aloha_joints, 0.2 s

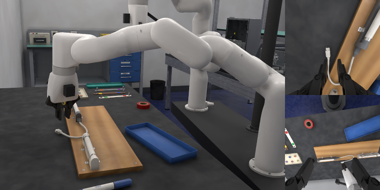R joints 27 7 11 85 -1 89 -142, 462 -21 1115, 0 0 -100, 0 100 0, 89. L joints 21 58 -7 44 12 73 -48, 745 87 883, 6 -13 -99, -89 -46 1, 24. Camera 675 1119 1231, -20 -94 -27, -98 20 4
[0.359, 1.018, -0.119, 0.766, 0.214, 1.272, -0.844, 0.27, 0.475, 0.120, 0.197, 1.475, -0.024, 1.548, -2.470, 1.00]

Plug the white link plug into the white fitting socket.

[0.336, 1.041, -0.117, 0.733, 0.233, 1.254, -0.807, 0.27, 0.476, 0.122, 0.197, 1.473, -0.024, 1.549, -2.470, 1.00]
